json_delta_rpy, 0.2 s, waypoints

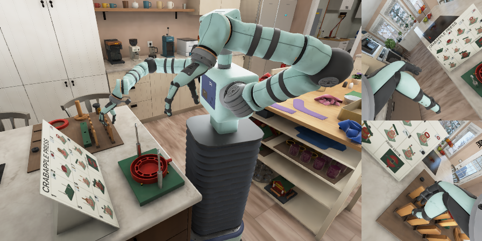R 576 -97 131, 0 0 -100, 96 28 0, 22, tips 13 22 104, 18 56 105, 3 56 105. L 311 390 423, 0 0 -100, -91 -42 0, 81, tips 13 10 103, 18 -89 104, 3 -90 105. Base. Camera 433 847 644, -22 -84 -49, -97 24 1

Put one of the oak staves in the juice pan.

{"right": {"position": {"x": 0.9, "y": -2.8, "z": -26.6}, "rotation": {"roll": 0.0, "pitch": 0.1, "yaw": 0.5}, "thumb": {"thumb_x": -0.2, "thumb_y": 0.2, "thumb_z": 0.1}, "index": {"index_x": -0.1, "index_y": -0.2, "index_z": 0.4}, "middle": {"middle_x": 0.0, "middle_y": -0.1, "middle_z": 0.4}}, "left": {"position": {"x": 0.6, "y": 0.4, "z": -0.2}}, "base": {"forward": 0.1, "left": 0.2, "turn_left": 0.0}}
